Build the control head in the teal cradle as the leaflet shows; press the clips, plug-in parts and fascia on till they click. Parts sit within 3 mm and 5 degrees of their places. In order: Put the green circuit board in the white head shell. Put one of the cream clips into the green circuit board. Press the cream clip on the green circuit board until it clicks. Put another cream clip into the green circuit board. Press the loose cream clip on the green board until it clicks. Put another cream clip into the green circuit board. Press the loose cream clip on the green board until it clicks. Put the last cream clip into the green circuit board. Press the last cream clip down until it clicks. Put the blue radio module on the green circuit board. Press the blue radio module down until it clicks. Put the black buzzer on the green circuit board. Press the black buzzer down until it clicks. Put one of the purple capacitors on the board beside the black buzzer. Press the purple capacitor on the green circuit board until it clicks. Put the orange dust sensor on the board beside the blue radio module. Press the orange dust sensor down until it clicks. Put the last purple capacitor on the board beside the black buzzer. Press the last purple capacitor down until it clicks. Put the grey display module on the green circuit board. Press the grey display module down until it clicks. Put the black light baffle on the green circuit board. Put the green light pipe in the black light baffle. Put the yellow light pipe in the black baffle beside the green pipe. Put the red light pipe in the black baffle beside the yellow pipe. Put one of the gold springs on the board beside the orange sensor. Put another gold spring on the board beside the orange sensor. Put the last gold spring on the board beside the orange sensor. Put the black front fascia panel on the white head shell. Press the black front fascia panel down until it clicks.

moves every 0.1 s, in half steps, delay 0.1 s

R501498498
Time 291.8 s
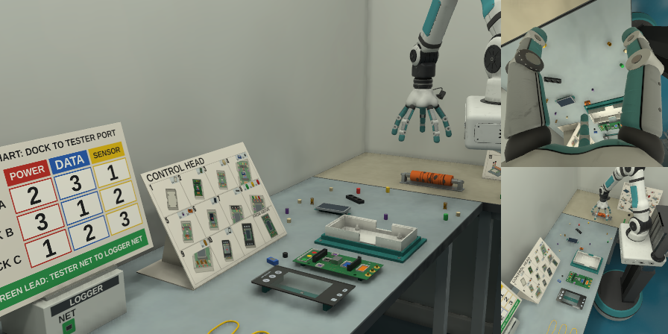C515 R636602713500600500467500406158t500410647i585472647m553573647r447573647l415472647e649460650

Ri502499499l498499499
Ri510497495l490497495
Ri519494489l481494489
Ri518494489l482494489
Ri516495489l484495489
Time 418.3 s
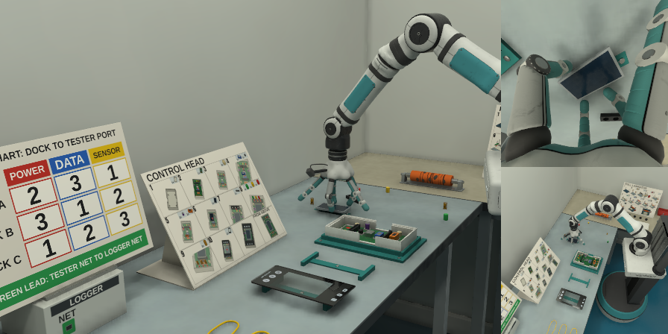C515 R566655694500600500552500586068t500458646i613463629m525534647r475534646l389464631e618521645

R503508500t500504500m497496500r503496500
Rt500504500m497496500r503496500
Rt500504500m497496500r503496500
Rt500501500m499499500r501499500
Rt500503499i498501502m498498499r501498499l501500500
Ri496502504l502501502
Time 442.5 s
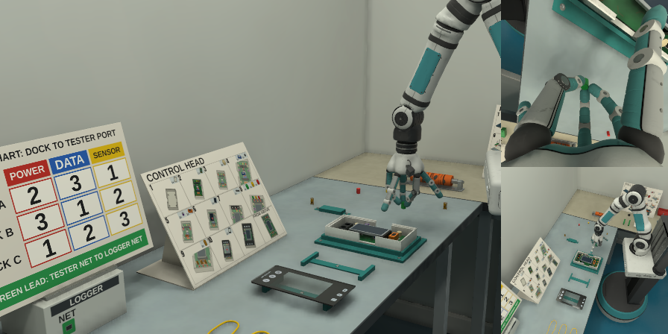C515 R602641653500600502446498584012t500488647i605466636m508512646r492512647l394465635e642490619

R370500446499468504500
R371500447499466504500
R374504446500466503500
R389510452499470502500
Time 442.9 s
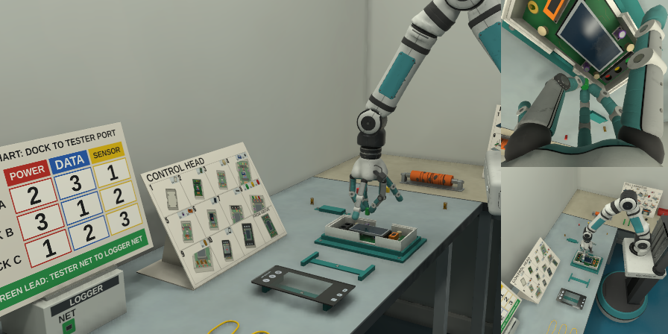C515 R574641641498600503427497569012t500488647i605466636m508512646r492512647l394465635e629495615

R411516463499476502500
R443516477500484503500
R469512488500490503500
R488504496
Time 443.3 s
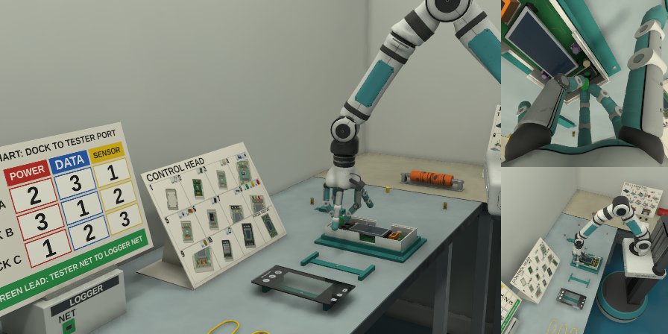C515 R560644635498600503419497558012t500488647i605466636m508512646r492512647l394465635e620501613

R497500500499498502500
hold
Rm499499499r501496498l501501501
hold
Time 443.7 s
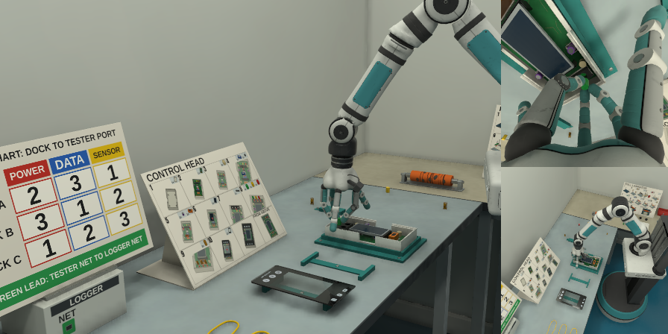C515 R559644635497600502418496558012t500488647i605466636m508512646r492512647l394465635e619501613

hold
R504498501
R506498502
hold
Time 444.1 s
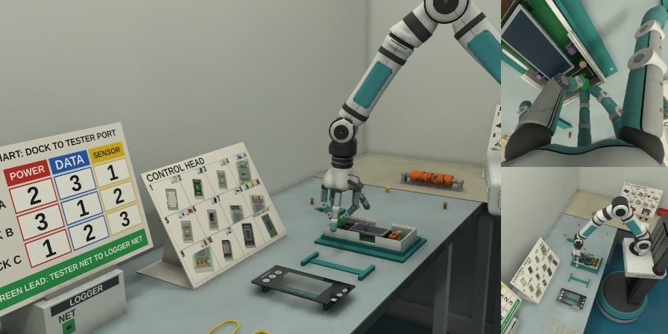C515 R560644635497600502418496557011t500488647i605466636m508512646r492512647l395466636e620501613

hold
hold
R503504502
R503512502
R503516502500502500500
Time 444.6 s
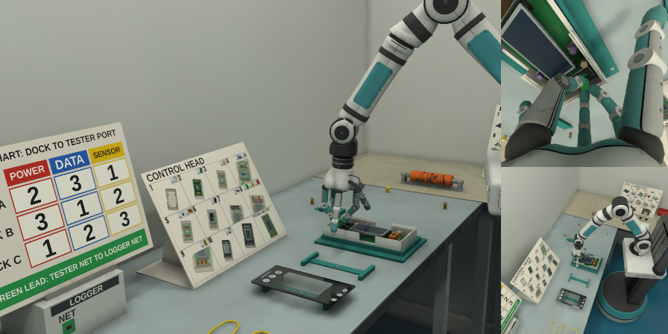C515 R560646636497600502418496557011t500488647i605466636m508512646r492512647l395466636e619501614

R502516501
R503512500
R503510500
R504506501
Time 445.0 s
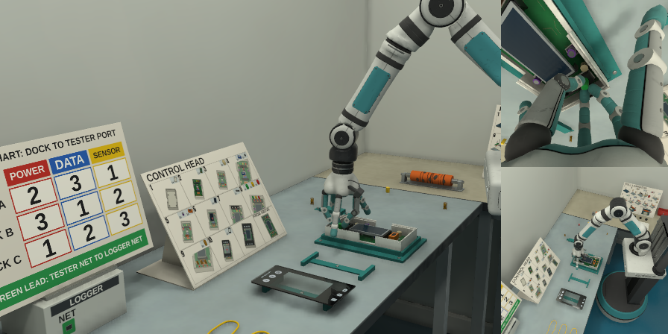C515 R560649636497600502419497558011t500488647i605466636m508512646r492512647l395466636e617503614

R502504501
hold
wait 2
Rt500502499i502499499r501498499
Rt500501500i501500500m500499500r500499500
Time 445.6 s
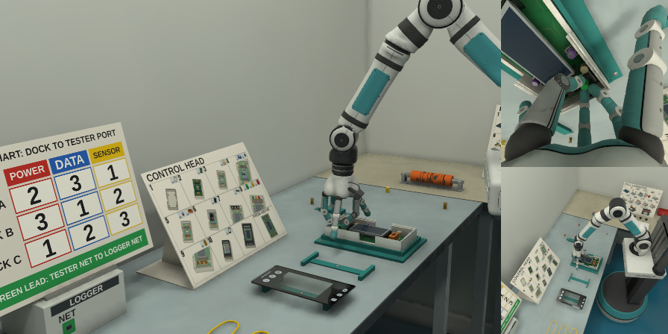C515 R560650636497600502419496558012t500488647i605466636m508512646r492512647l395466636e616504614

Rt500499500m500501500r500501500
Rm501501500r499501500
Rt500499500i499500501m501502500
Rt500498500r499501500
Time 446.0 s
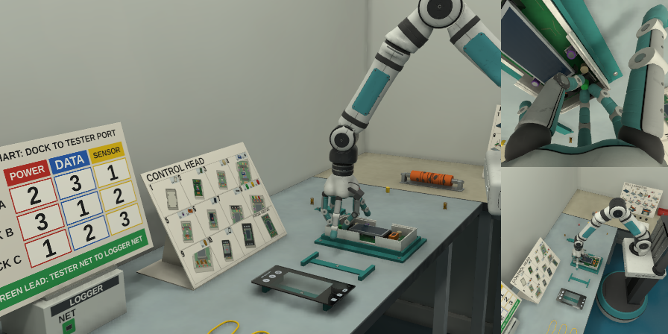C515 R560650636497600502419496558014t500487647i605466636m509513646r491513648l395466636e617504614

Rt500497500m502502500r498502500
Rt500496500i502499498m501501500r499502500l498499499
Rt500497499i505498496r500501499l496498496
Rt500499499i506498495m500499500r500500499l495498496
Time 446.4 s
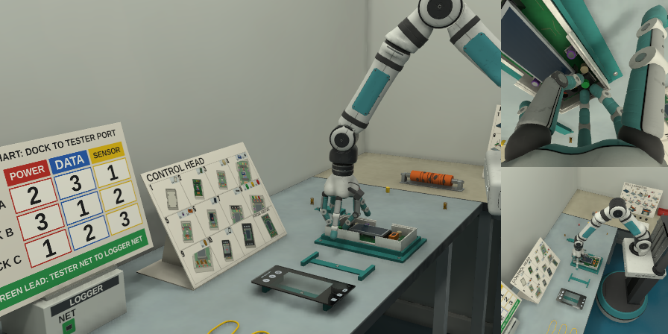C515 R560650636497600502419496558019t500483648i605466636m510514646r490514647l394466635e617504614

R503492500
R504482501i503499497l497499497
R503482502i502499498l498500498
R502490501
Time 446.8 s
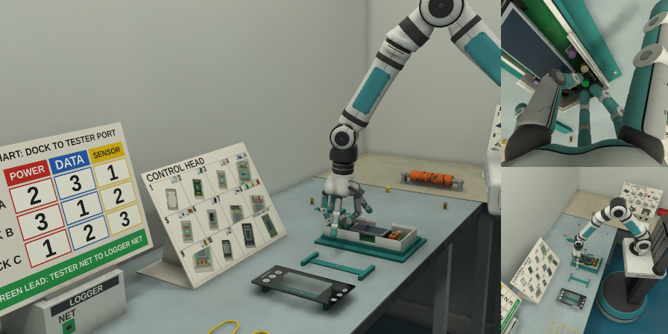C515 R560648636497600502419496558019t500483647i610464631m510514646r490514646l389464631e618502614

Ri503499497r500499500
Rl499499499
R502498501
R505494506t500496500m502503500r498503500
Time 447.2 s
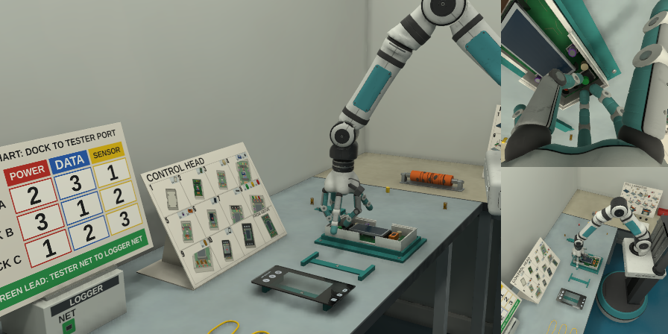C515 R560647636497600502419496558018t500483647i611464631m510514646r490514646l387463629e618502614

R512488518500504500500t500494500m503505500r497505500
R523484540500512500500
R536482567497518500500
R549486588497522500500
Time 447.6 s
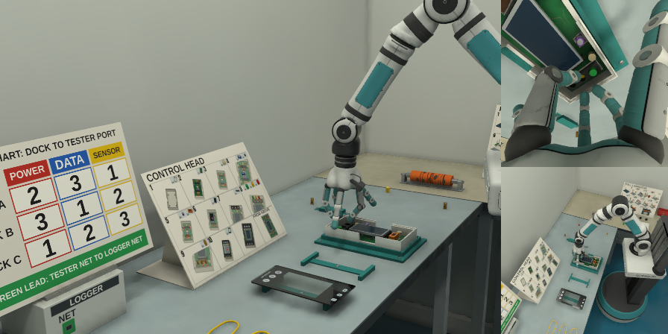C515 R564644644497600502424497564029t500477647i611464631m513518646r487518646l387463629e622500617

R559494604500526500500
R563498612500526500500
R563498617498526499500
R563500617500528497500
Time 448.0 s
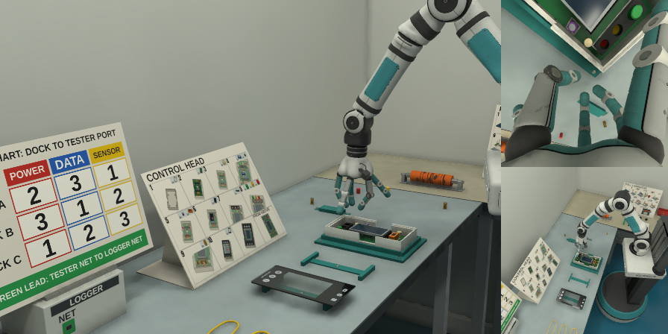C515 R577644668498600501438498578030t500477647i611464631m513518646r487518646l387463629e628501629

R564500615501528498500
R564498615501528498500
R564498615501528498500
R564498615501526498500
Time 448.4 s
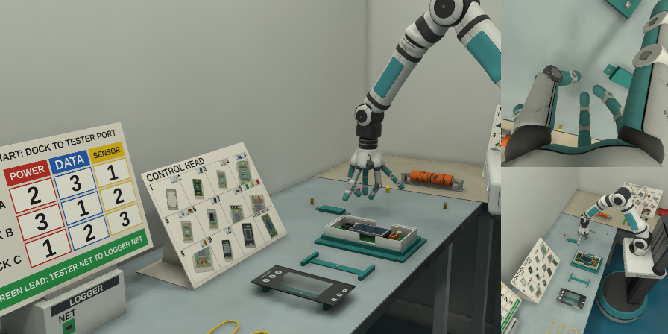C515 R591644694499600500456499590030t500477647i611464631m513518646r487519646l387463629e634505641

R562500614500526500500
R562500614500528500500
R562498614501528498500
R563502612501526498500
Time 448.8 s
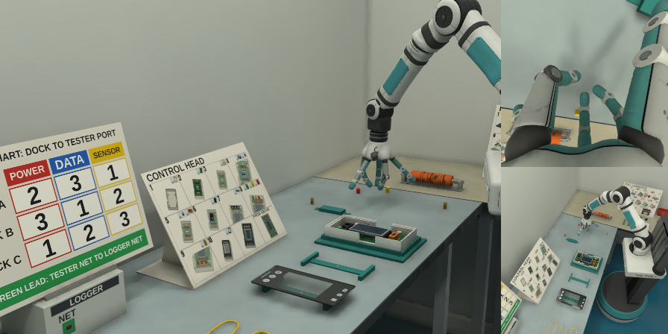C515 R605644719499600500475500597030t500477647i611464631m513518646r487519646l387463629e640512653

R563508612501526498500
R557518603501526498500
R548528585501522498500
R535528561501516498500
